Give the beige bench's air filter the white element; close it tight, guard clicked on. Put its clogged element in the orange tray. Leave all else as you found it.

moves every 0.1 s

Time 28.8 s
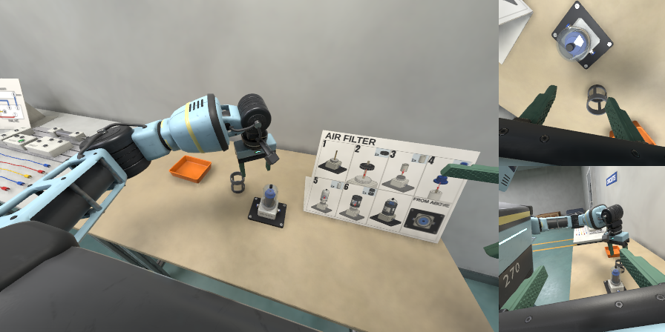C542 R571549281406507533532491594110e621603213 L506599347505599512402507484074e430557322 E515542

L516496482497549507500
L516497482496549507500
L516499482496549506500
L515499483496545504500
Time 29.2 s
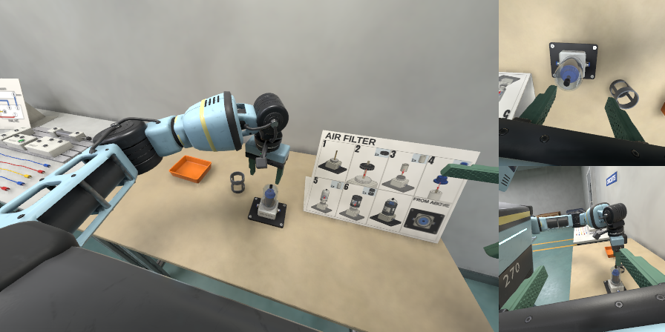C542 R571549281406507533532491594110e621603213 L513598339501600504416499555074e438554322 E515542

L512501486496537502500
L508501491497525501500
L504501496499511501500
hold
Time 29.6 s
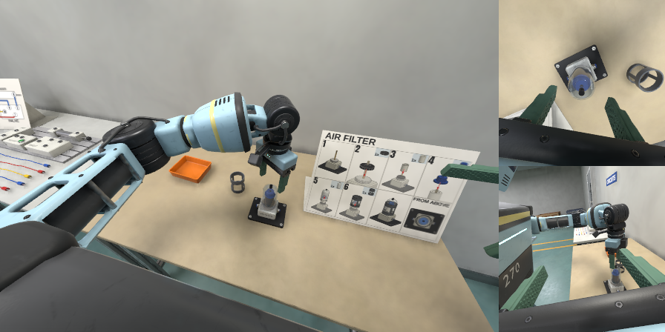C542 R571549281406507533532491594110e621603213 L517598335500600500443500582074e442554322 E515542

L500500500500500500500
hold
hold
L500508501500510500486
L500518501500520500500
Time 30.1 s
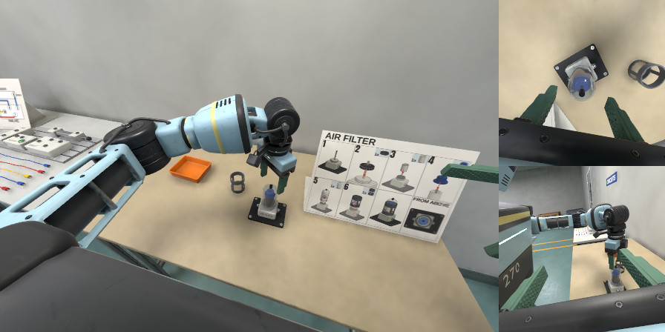C542 R571549281406507533532491594110e621603213 L517600335500600500453500588066e442554322 E515542

L500527501500521500500
L501532501500516500500
L500534500500509500500
L500532500
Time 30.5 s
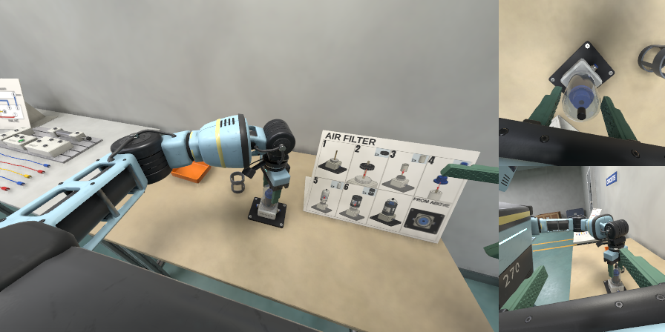C542 R571549281406507533532491594110e621603213 L517614335500600500471500596060e442560321 E515542

L500525500
L500516500
L500507500
L500502500
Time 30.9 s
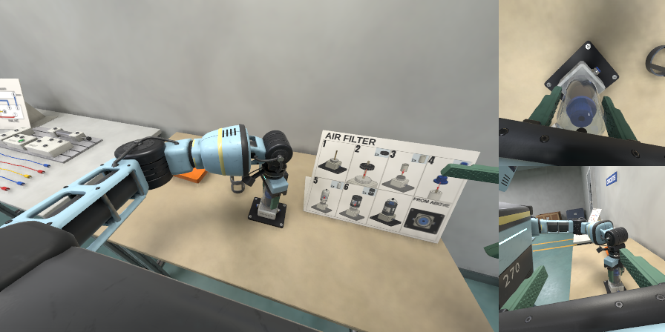C542 R571549281406507533532491594110e621603213 L517620335500600500471500596060e442564321 E515542

hold
hold
L500500500500500500460
L500500500500500500460
L500500500500500500460
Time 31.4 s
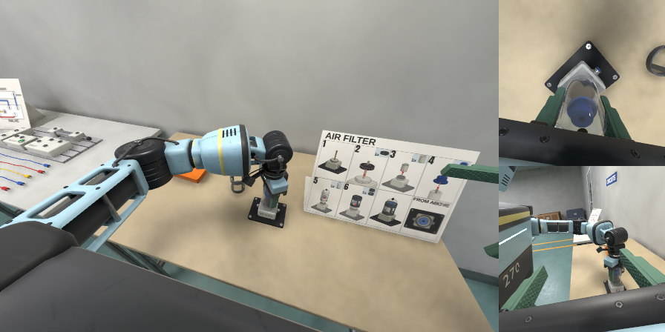C542 R571549281406507533532491594110e621603213 L517620335500600500471500596050e442564321 E515542

L500500500500500500490
L500500500500496500490
L500500500500477500490
L500500500500456500500
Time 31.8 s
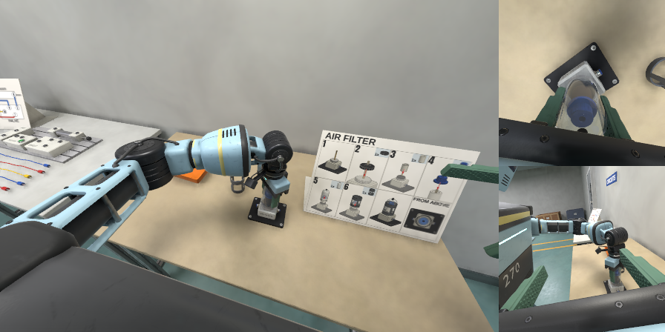C542 R571549281406507533532491594110e621603213 L517620335500600500450500587050e442565321 E515542

L500500500500446500500
L500499500500444500500
L500499500500444500500e500509498
L500499500500444499500
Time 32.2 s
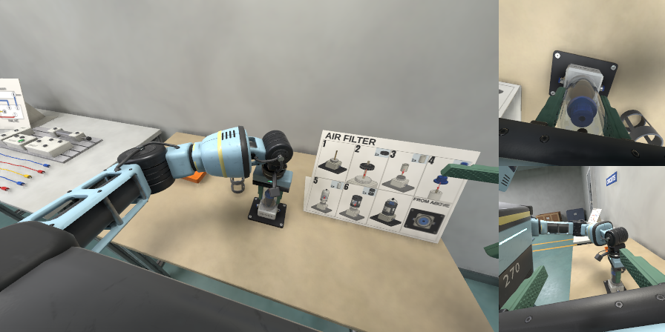C542 R571549281406507533532491594110e621603213 L517620335500600499402500521050e442567320 E515542

L500499500500444499500
L501499500500445500500
L501499500500445500500
L501499500501445499500
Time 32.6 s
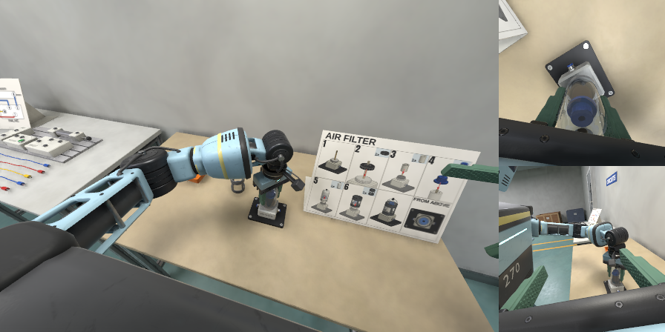C542 R571548281406507533532491594110e621603213 L517620335500600499419499441050e442570319 E515542

L501499500501445500500
L501499500500445500500
L501499500501445500500
L501499500501445500500e502511496
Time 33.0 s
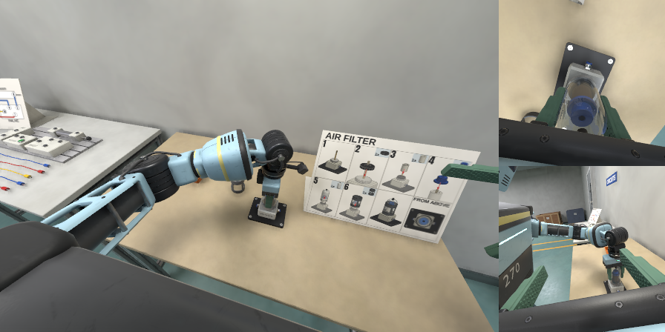C542 R571548281406507533532491594110e621603213 L517620335500600499489499401050e443574318 E515542

L501499500501445500500
L501499500501444500500
L501499500501444500500
L501499500501445500500
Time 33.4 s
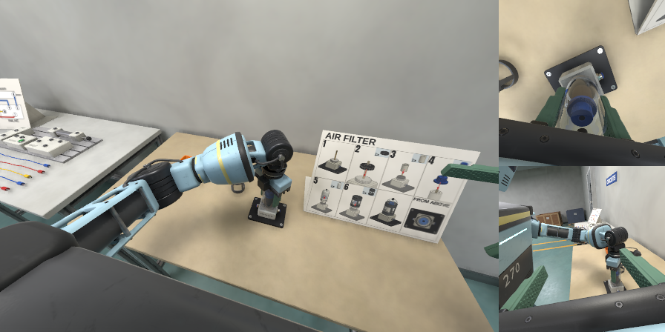C542 R571548281406507533532491594110e621603213 L517619335500600499567499425050e444578317 E515542

L500499500501445500500
L500499500500445500500
L500499500500445500500e506513493
L500499500500445500500
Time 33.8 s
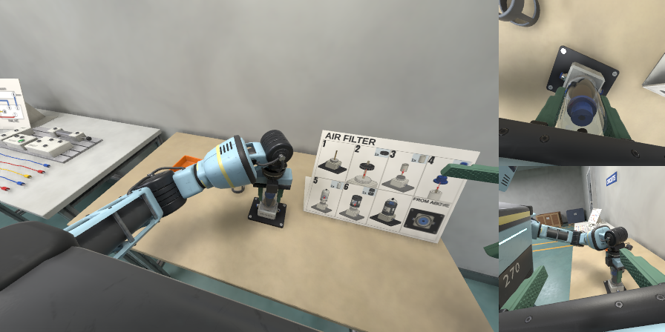C542 R571549281406507533532491594110e621603213 L517620335500600499600500499050e445583314 E515542

L500499500500444500500
L500499500500444501500
L500499500500445501500
L500499500500445500500
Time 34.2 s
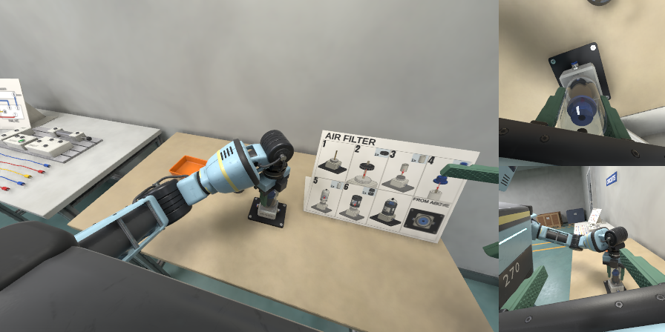C542 R571549281406507533532491594110e621603213 L517619335500600500568500574050e448589311 E515542

L500499500500445501500
L500499499500449501500
L500499499500468500500e503503498
L500499499500488500500
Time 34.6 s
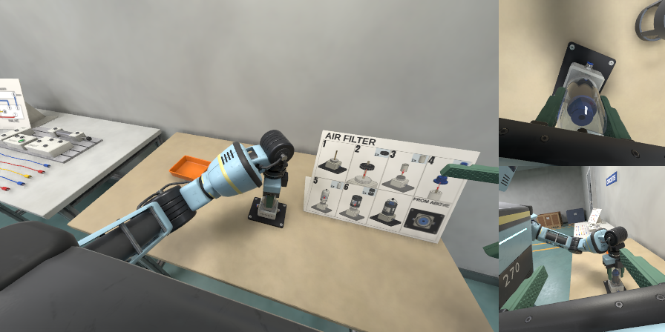C542 R571549281406507533532491594110e621603213 L517619335500600500514500599050e450592309 E515542

hold
hold
L500499499500501500515
L500499499500501500510
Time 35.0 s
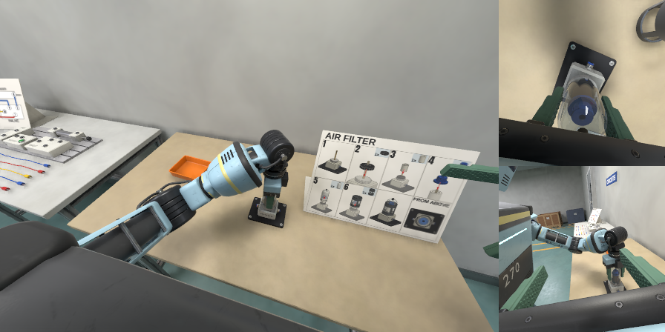C542 R571549281406507533532491594110e621603213 L517619335500600500514500599062e450592309 E515542

hold
hold
L500500501500504501500
L500500501500522500500e489481513
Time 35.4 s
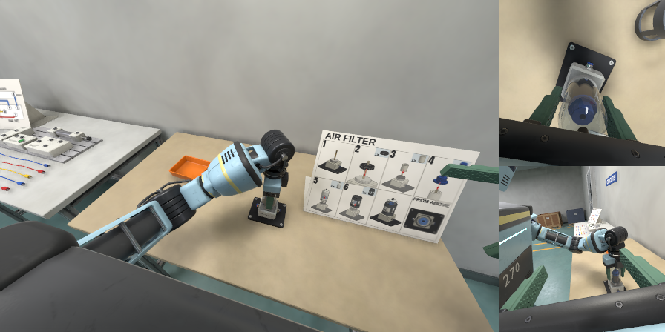C542 R571549281406507533532491594110e621603213 L518619335500600500521500598060e450592309 E515542

L500500500500542500500e480463523
L499499501500551500500e480454524
L499500501499553500500e487463516
L499500500499553500500
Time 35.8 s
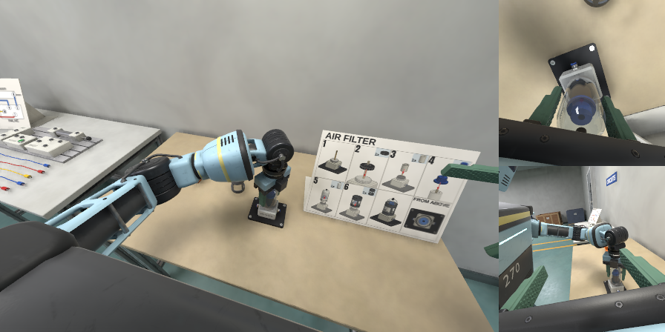C542 R571549281406507533532491594110e621603213 L517619335499600500583501556060e443575318 E515542

L500500500500554500500
L500500500500553499500
L500500500500553500500
L500500500500553500500
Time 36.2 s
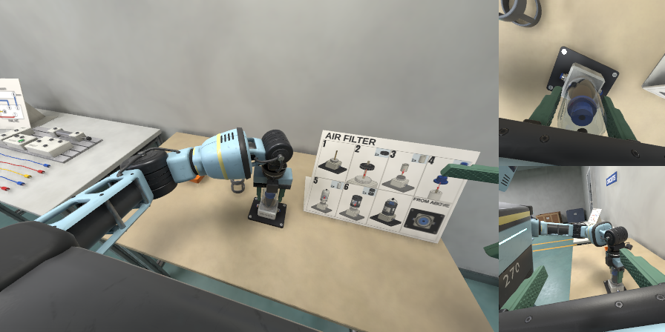C542 R571549281406507533532491594110e621603213 L517619335500600500598500479060e442571319 E515542

L501500500500553500500
L500500500500553500500
L500499500500553500500
L500500500500553500500
